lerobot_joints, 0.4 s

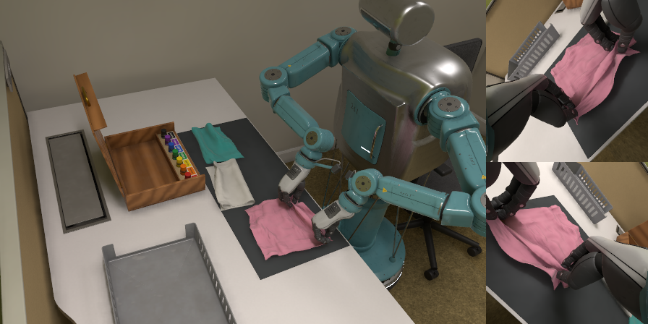R joints 88 -3 -95 91 -134 86 -90, 466 104 30, -14 -3 -99, 98 12 -14, 0, tips 18 38 123, 21 52 125, 4 43 123. L joints 82 70 -90 131 44 -66 63, 449 264 33, -13 4 -99, -98 12 14, 0, tips 19 -37 123, 21 -51 124, 4 -41 123. Torso joints 199. Base. Camera 1027 835 955, -35 -67 -65, -90 42 5
{"right_j1.pos": 88.1, "right_j2.pos": -3.0, "right_j3.pos": -95.3, "right_j4.pos": 91.2, "right_j5.pos": -134.4, "right_j6.pos": 86.3, "right_j7.pos": -89.9, "right_grip.pos": 0, "right_thumb_x.pos": 18.3, "right_thumb_y.pos": 37.6, "right_thumb_z.pos": 122.6, "right_index_x.pos": 20.8, "right_index_y.pos": 52.0, "right_index_z.pos": 124.9, "right_middle_x.pos": 4.4, "right_middle_y.pos": 43.3, "right_middle_z.pos": 123.5, "left_j1.pos": 82.0, "left_j2.pos": 69.7, "left_j3.pos": -90.0, "left_j4.pos": 130.7, "left_j5.pos": 44.5, "left_j6.pos": -65.8, "left_j7.pos": 63.2, "left_grip.pos": 0, "left_thumb_x.pos": 18.7, "left_thumb_y.pos": -37.3, "left_thumb_z.pos": 122.9, "left_index_x.pos": 20.7, "left_index_y.pos": -51.4, "left_index_z.pos": 124.3, "left_middle_x.pos": 4.4, "left_middle_y.pos": -41.3, "left_middle_z.pos": 122.5, "t1.pos": 199.0, "forward.pos": 0.0, "left.pos": 0.0, "turn_left.pos": 0.0}

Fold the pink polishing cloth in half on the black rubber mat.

{"right_j1.pos": 84.1, "right_j2.pos": -3.1, "right_j3.pos": -93.8, "right_j4.pos": 94.9, "right_j5.pos": -139.0, "right_j6.pos": 91.2, "right_j7.pos": -87.8, "right_grip.pos": 0, "right_thumb_x.pos": 18.7, "right_thumb_y.pos": 63.6, "right_thumb_z.pos": 110.4, "right_index_x.pos": 19.3, "right_index_y.pos": 32.7, "right_index_z.pos": 115.4, "right_middle_x.pos": 5.1, "right_middle_y.pos": 36.9, "right_middle_z.pos": 119.1, "left_j1.pos": 80.6, "left_j2.pos": 70.7, "left_j3.pos": -90.7, "left_j4.pos": 131.9, "left_j5.pos": 41.6, "left_j6.pos": -64.6, "left_j7.pos": 64.3, "left_grip.pos": 0, "left_thumb_x.pos": 18.6, "left_thumb_y.pos": -63.5, "left_thumb_z.pos": 110.7, "left_index_x.pos": 19.4, "left_index_y.pos": -34.0, "left_index_z.pos": 115.8, "left_middle_x.pos": 5.3, "left_middle_y.pos": -36.1, "left_middle_z.pos": 119.1, "t1.pos": 199.1, "forward.pos": -0.2, "left.pos": 0.0, "turn_left.pos": 0.0}
